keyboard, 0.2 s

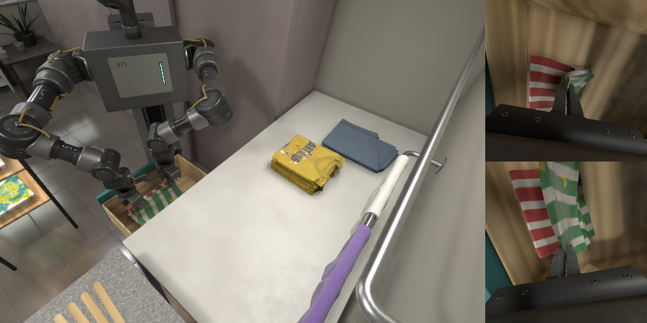R -384 899 602, 10 99 12, 76 1 -65, 5. L -280 900 722, -1 100 1, 76 1 -65, 4. Base. Camera 1649, 3 72 70, 100 -4 0

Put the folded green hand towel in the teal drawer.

R> a16 f11 w14 i1 j1 x5 L> a16 f11 w14 i1 j1 x4
